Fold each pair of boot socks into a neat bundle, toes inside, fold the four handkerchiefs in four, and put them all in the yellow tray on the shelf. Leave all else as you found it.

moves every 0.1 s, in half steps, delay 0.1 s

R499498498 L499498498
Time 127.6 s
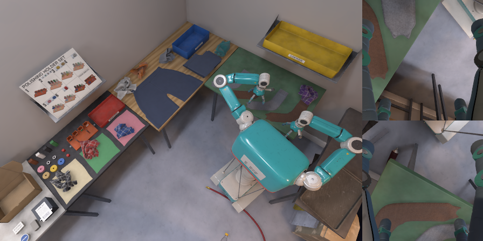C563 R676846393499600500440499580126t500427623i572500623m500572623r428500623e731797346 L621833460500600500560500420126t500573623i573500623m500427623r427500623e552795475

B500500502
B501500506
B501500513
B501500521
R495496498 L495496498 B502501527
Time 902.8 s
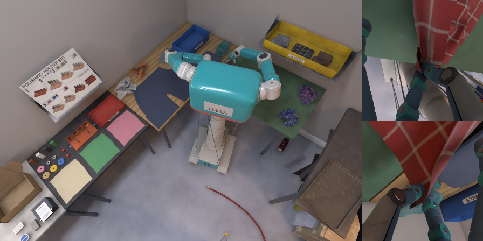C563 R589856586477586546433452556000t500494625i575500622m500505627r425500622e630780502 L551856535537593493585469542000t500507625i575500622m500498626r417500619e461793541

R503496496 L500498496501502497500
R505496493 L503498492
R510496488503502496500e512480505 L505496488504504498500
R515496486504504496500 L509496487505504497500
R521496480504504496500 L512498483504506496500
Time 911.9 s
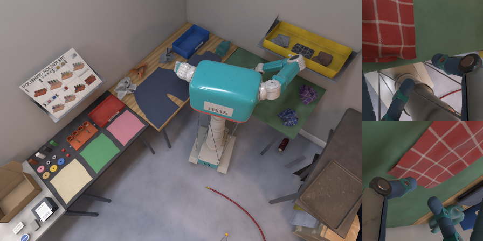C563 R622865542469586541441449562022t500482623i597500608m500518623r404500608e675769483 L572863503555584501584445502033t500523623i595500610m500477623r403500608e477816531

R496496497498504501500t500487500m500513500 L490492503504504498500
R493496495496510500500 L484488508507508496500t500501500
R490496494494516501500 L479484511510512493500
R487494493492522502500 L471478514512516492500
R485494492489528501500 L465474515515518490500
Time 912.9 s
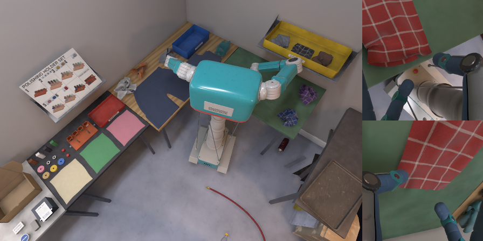C563 R616865539482591538470459586048t500469623i597500608m500531623r404500608e673774483 L560853510566575502572438469036t500525623i595500610m500475623r403500608e460803536

R478498496488528499500 L472480521518522487500e448472486
R478498496488528499500 L475480522519522488500e453472486
R474498497489528501500 L475480522519524488500e456468488
R474502497489528501500 L474480520518524487500e459464489
R473500500489528501500 L474480520518524487500e464462491
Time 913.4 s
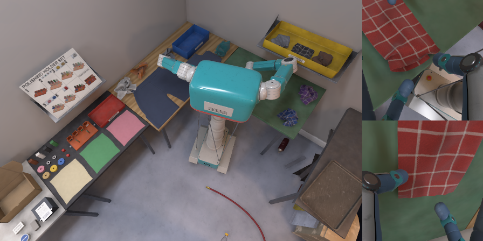C563 R610865538490595531494468595048t500469623i597500608m500531623r404500608e668778487 L553848516574567499555438444036t500525623i595500610m500475623r403500608e447795532

R473500500489528501500 L476482519519524488500e470460495
R473502500489528501500 L478484518519524488500e478458500
R474502502489528501500 L479484517517524489500e484456504
R474504502489526501500 L479486515517524489500e490456507
R475502504489526501500 L480486514518524487500e496450513
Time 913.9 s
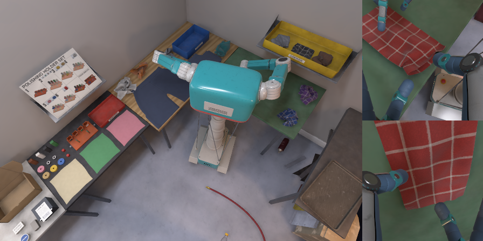C563 R603866539496597522520479596048t500469623i597500608m500531623r404500608e660781491 L547844521581559492534444424036t500525623i595500610m500475623r403500608e439784531

R476504501489528501500 L482488513518524487500e506446521
R479504502491526500500 L483488515519524488500
R481506503492524502500 L483488515519524488500
R481506503492524502500 L485488514519524488500
R480508501491524500500 L487490513519524488500
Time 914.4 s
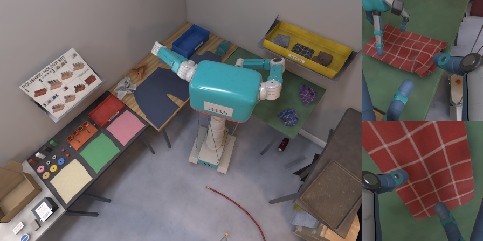C563 R597868539499599514543488590048t500469623i597500608m500531623r404500608e652785494 L543841525585551484509456411036t500525623i595500610m500475623r403500608e441769537

R481508503491524500500 L488492511519524488500e526466520
R482508505492524502500 L488492511519526488500e530464523
R484510504492524502500 L490492512519524488500
R486512503491522500500 L492492511517522489500
R486508503492518502500 L493494508513520491500
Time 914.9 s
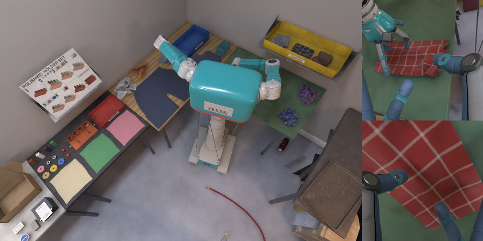C563 R592871540500600505562496578048t500469623i597500608m500531623r404500608e645789495 L540839529585545473485472405036t500525623i595500610m500475623r403500608e447760542

R487506502494514501500 L494496505512516492500
R494504501496510500500 L497496504508510494500
R496502500498506501500 L498496501505506497500
R498498501500504500500
hold
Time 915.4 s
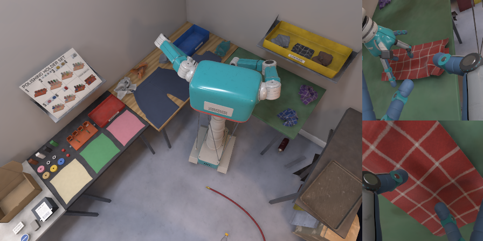C563 R590873541500600500570500572048t500469623i597500608m500531623r404500608e640792496 L539838530584543468473481405036t500525623i595500610m500475623r403500608e450759543

hold
hold
R501502497e499496503
R504510498
R507520496
R507528496
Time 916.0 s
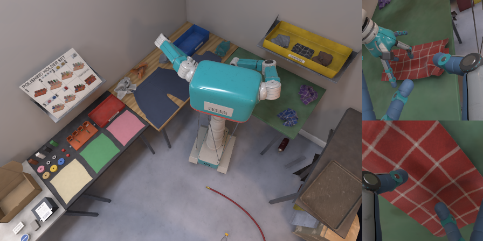C563 R591874541500600500570500571048t500469623i597500608m500531623r404500608e640791496 L539838530584543468473481405036t500525623i595500610m500475623r403500608e450759543

R504534496
R502534495
R501524497
R501514497
hold
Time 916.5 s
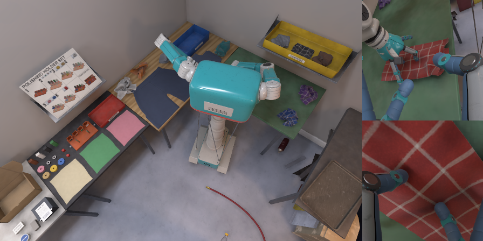C563 R592883540500600500570500571048t500469623i597500608m500531623r404500608e638796494 L539838530584543468473481405036t500525623i595500610m500475623r403500608e450759543

hold
hold
R500498500
R500502500
R499504498
R499504498
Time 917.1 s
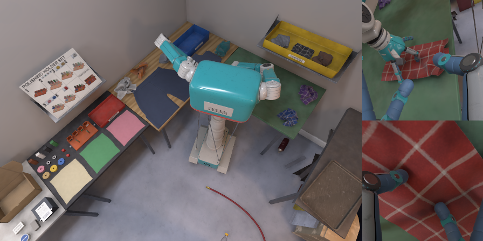C563 R592884540500600500570500571048t500469623i597500608m500531623r404500608e637797494 L539838530584543468473481405036t500525623i595500610m500475623r403500608e450759543

R499504498
R499506498
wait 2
R501504497
L500498500
hold
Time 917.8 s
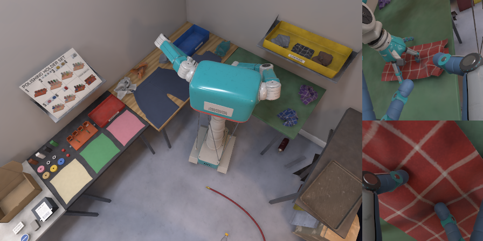C563 R592885540500600500570500571047t500470623i597500608m500530623r404500608e637798494 L539838530584543468473481405036t500525623i595500610m500475623r403500608e450759543

hold
Rt500504500m500496500
hold
Rt500504500m500496500
Rt500504500m500496500
Rm500496501
R501506497t500504501
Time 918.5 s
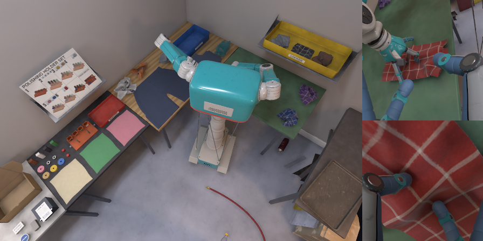C563 R592885540500600500570500571037t500475622i597500608m500526623r404500608e637798494 L539838530584543468473481405036t500525623i595500610m500475623r403500608e450759543

Rt500503501m500496501
R501504497t500504500m500496500
Rt500504500m500495500
Rt500504500m500495500
Rt500504501
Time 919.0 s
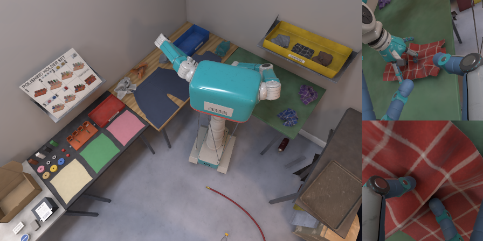C563 R591885540500600501570500571025t500481622i597500608m500520623r404500608e637798494 L539838530584543468473481405036t500525623i595500610m500475623r403500608e450759543

Rt500503501m500496501
Rt500504501m500496501
Rt500504500m500495500
Rt500505500m500495500
Rt500505500m500495500
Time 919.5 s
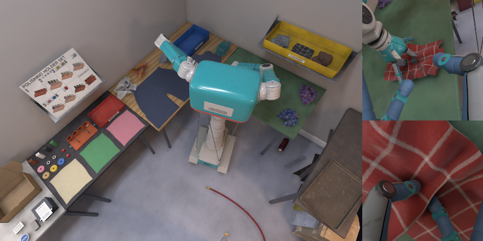C563 R591885540500600501570500571013t500487623i597500608m500514623r404500608e637798494 L539838530585543468473481405036t500525623i595500610m500475623r403500608e450759543

Rt500504500m500495500
R503506496t500504500m500495500
Rt500504500m500495500
Rt500501500m500499500
R503506496t500507496i499500501m500490494r502500502
Rt500513492i496500503m500481488r504500503
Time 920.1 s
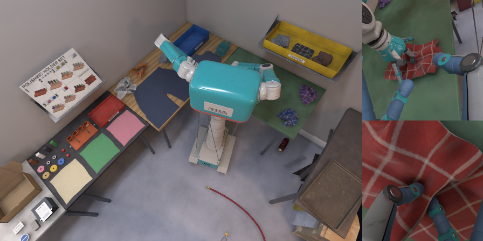C563 R591884540500600501570499571003t500493624i597500608m500509624r404500608e637798494 L539838530585543468473481405036t500525623i595500610m500475623r403500608e450759543

R501504497t500516490i493500505m500476484r505500504
Ri495500504r505500504
Ri495500504r505500504
R503504496i494500504r505500504
R503506496r506500504
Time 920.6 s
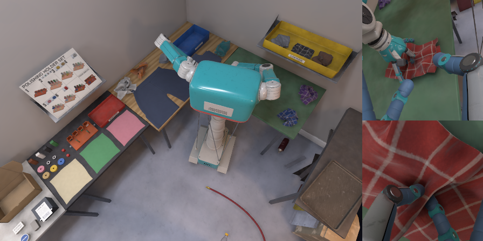C563 R591885540500600501570500571000t500494623i590500613m500508623r410500613e637798494 L539838530584543468473481405036t500525623i595500610m500475623r403500608e450759543

Ri494500504r506500504
Ri494500503r506500503
Ri494500503r506500503
Ri494500503r506500503
Ri495500502r505500503
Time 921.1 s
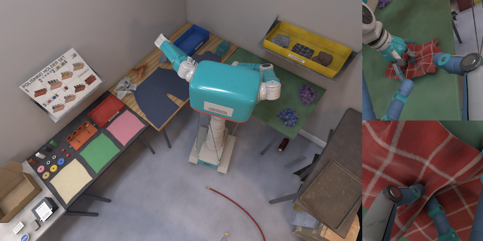C563 R591885540500600501570500571000t500494623i580500619m500508623r419500619e637798494 L539838530585543468473481405036t500525623i595500610m500475623r403500608e450759543

Ri496500502r504500502
R501504497
hold
hold
R503506496
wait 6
R501504497
hold
hold
R501498497
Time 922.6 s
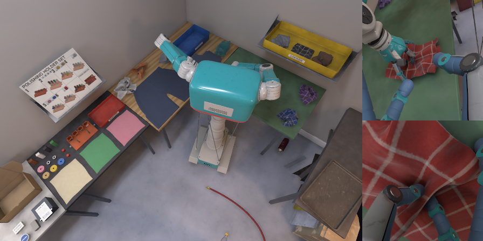C563 R591885540500600501570500571000t500494623i575500622m500508623r424500622e637798494 L539838530584543468473481405036t500525623i595500610m500475623r403500608e450759543

hold
R504494498
R501486497
R501476497
R499470498
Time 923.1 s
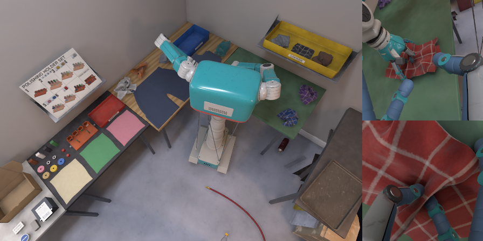C563 R592883540500600500570500571000t500494623i575500622m500507623r424500622e638797494 L539838530584543468473481405036t500525623i595500610m500475623r403500608e450759543

R500468500498500501500
R500468500
R499468498
R501466497
R501466497
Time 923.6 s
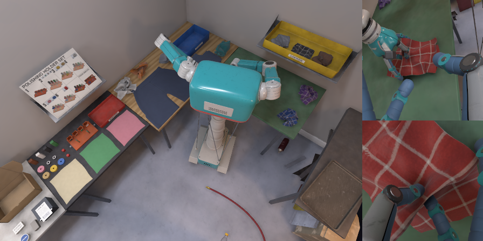C563 R592875540500600500570501571000t500494623i575500622m500507623r424500622e641793495 L539838530585543468473481405036t500525623i595500610m500475623r403500608e450759543

R499468498
R499468498
R502468499
R502468499
R499468498e507480505
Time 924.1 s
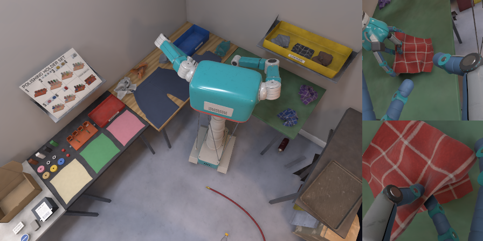C563 R592867540500600500570500571000t500494623i575500622m500507623r424500622e644789496 L539838530584543468473481405036t500525623i595500610m500475623r403500608e450759543

R499468498e505478506
R501468497
R501468497
R501468497
R501468497
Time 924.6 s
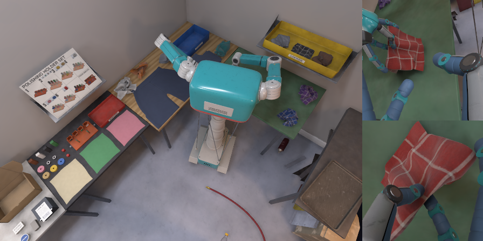C563 R592860539500600500570501571000t500494623i575500622m500507623r424500622e646784497 L539838530584543468473481405036t500525623i595500610m500475623r403500608e450759543

R501468497
R501468497
R503468496
R503468496
R503470496
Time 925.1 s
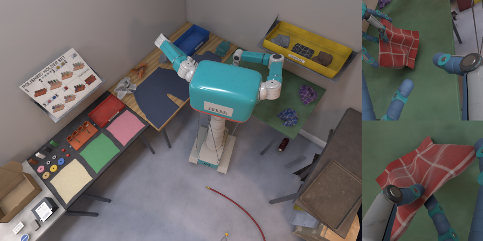C563 R593851539500600500570501571000t500494623i575500622m500507623r424500622e649779497 L539838530584543468473481405036t500525623i595500610m500475623r403500608e450759543

R501474497
R501478497
R501484497
R501490497
hold
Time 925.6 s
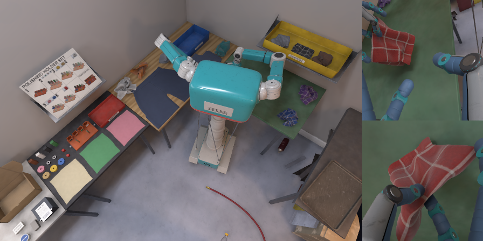C563 R593846539500600500570501571000t500494623i575500622m500507623r424500622e651776497 L539838530584543468473481405036t500525623i595500610m500475623r403500608e450759543

hold
hold
hold
hold
hold
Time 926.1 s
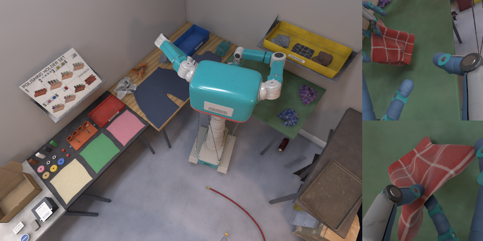C563 R593845539500600500570501571000t500494623i575500622m500507623r424500622e651776497 L539838530584543468473481405036t500525623i595500610m500475623r403500608e450759543

hold
hold
hold
hold
hold
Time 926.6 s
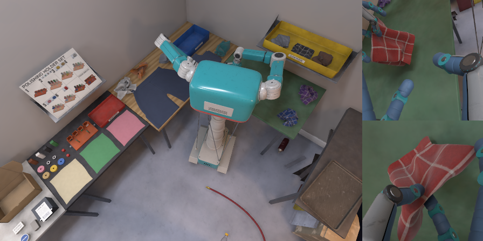C563 R593846539500600500570501571000t500494623i575500622m500507623r424500622e651776497 L539838530584543468473481405036t500525623i595500610m500475623r403500608e450759543

hold
hold
hold
hold
hold
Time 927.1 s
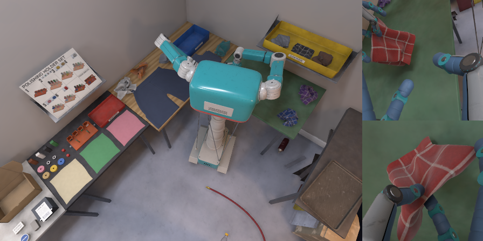C563 R593846539500600500570501571000t500494623i575500622m500507623r424500622e651776497 L539838530584543468473481405036t500525623i595500610m500475623r403500608e450759543

hold
hold
R501492497
R503484496
R505472493
R511462490e515472499
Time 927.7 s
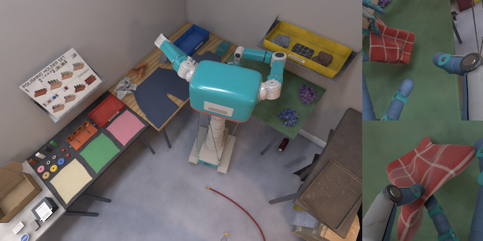C563 R594844538500600500570501571000t500494623i575500622m500507623r424500622e651775497 L539838530584543468473481405036t500525623i595500610m500475623r403500608e450759543

R515448486
R518440482
R520436481499498498500
R523436479
R523436479500498500500
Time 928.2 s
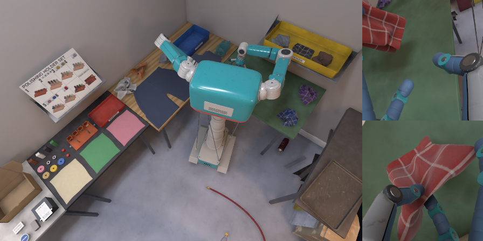C563 R598829534500600500569500572000t500494623i575500622m500507623r424500622e658767496 L539838530584543468473481405036t500525623i595500610m500475623r403500608e450759543

R525438478
R526440476
R526442476
R529442477
R530442476499498498500
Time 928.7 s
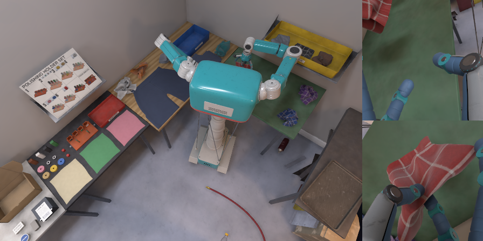C563 R605814529500600500569500573000t500494623i575500622m500507623r424500622e666758491 L539838530585543468473481405036t500525623i595500610m500475623r403500608e450759543

R531444473
R533446472
R536446473500500500500
R537446472
R538448469
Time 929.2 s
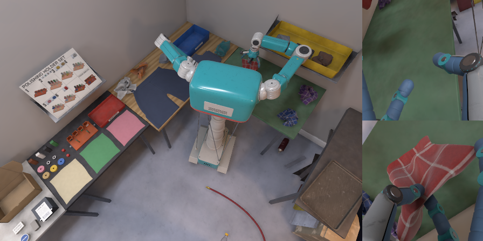C563 R615799522500600500568500573000t500494623i575500622m500507623r424500622e674750483 L539838530584543468473481405036t500525623i595500610m500475623r403500608e450759543

R538448469e530466458
R541448470
R543450469500498500500
R543454469
R543454469
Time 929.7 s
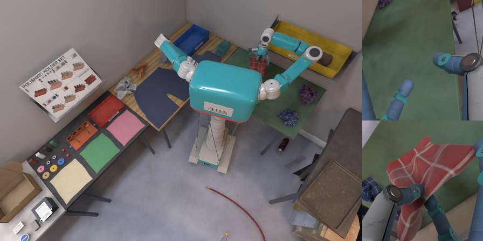C563 R626786514500600500567500574000t500494623i575500622m500507623r424500622e682742472 L539838530584543468473481405036t500525623i595500610m500475623r403500608e450759543

R543456469
R545458469
R546460470
R547462469
R547464469
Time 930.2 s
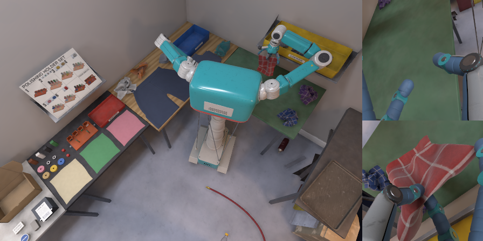C563 R637776507500600500567500574000t500494623i575500622m500507623r424500622e689737458 L539838530584543468473481405036t500525623i595500610m500475623r403500608e450759543

R550464470499498498500
R551464472
R552466469
R554468469
R554468470
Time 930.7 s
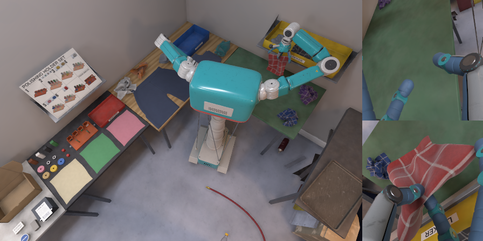C563 R650767499501600500566499575000t500494623i575500622m500507623r424500622e693735444 L539838530584543468473481405036t500525623i595500610m500475623r403500608e450759543

R555470472
R554474473500498500500
R547478474
R537482479
R524486486
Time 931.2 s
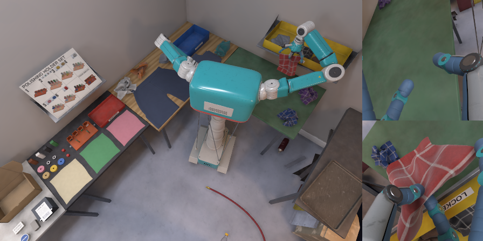C563 R666760491500600501566499575000t500494623i575500622m500507623r424500622e694734431 L539838530584543468473481405036t500525623i595500610m500475623r403500608e450759543

R514492493
R507496496
hold
hold
hold
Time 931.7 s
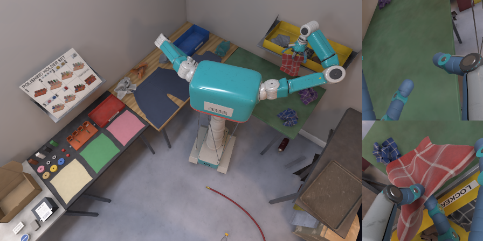C563 R669759490500600500566499575000t500494623i575500622m500507623r424500622e694734428 L539838530584543468473481405036t500525623i595500610m500475623r403500608e450759543

hold
hold
R499496498
hold
hold
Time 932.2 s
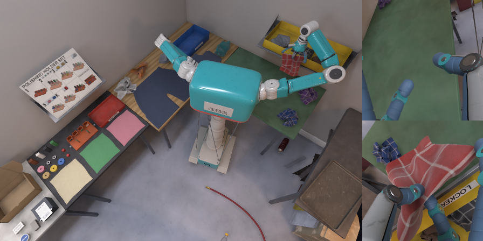C563 R669759490501600500566499575000t500494623i575500622m500507623r424500622e694734428 L539838530584543468473481405036t500525623i595500610m500475623r403500608e450759543

hold
R501498502
R504498503
R508498507
R513498512
